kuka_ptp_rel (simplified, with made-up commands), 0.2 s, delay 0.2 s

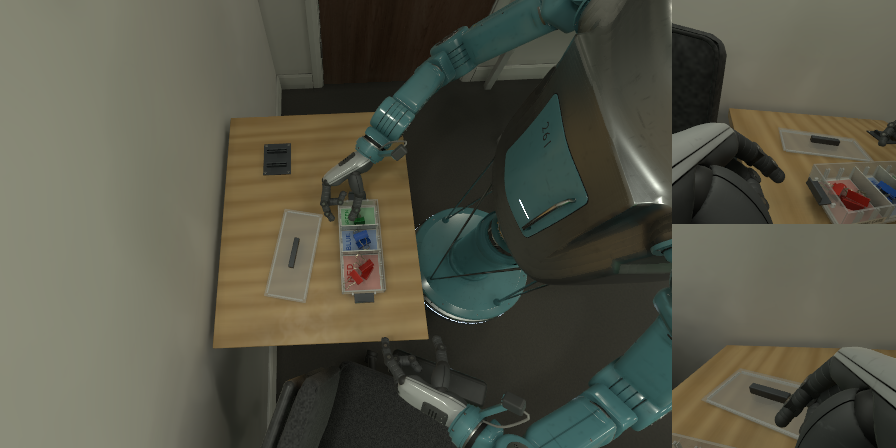R joints 36 25 -50 108 26 -47 74, 500 27 73, 0 76 -65, 100 1 1, 15, tips 15 26 124, 15 69 125, 6 44 73. L joints -9 23 32 118 84 -77 9, 378 289 92, 1 -82 -57, -100 -1 0, 55, tips 15 2 124, 16 -94 125, 6 -44 74. Torso joints 264. Base. Camera 508 278 737, 1 -33 -94, -100 2 -1

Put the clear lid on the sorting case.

R: PTP_REL {A1 0.44, A2 -5.93, A3 2.57, A4 -9.22, A5 -4.56, A6 4.53, A7 1.81}
R: GRIP(14.3)
R: SET_thumb({thumb_x -0.1, thumb_y -2.4, thumb_z 0.2})
R: SET_index({index_x 0.0, index_y 2.7, index_z 0.3})
R: SET_middle({middle_x 0.0, middle_y 0.1, middle_z 2.2})
L: GRIP(49.8)
L: SET_thumb({thumb_x 0.0, thumb_y 0.1, thumb_z 0.6})
L: SET_index({index_x 0.0, index_y 0.0, index_z 0.6})
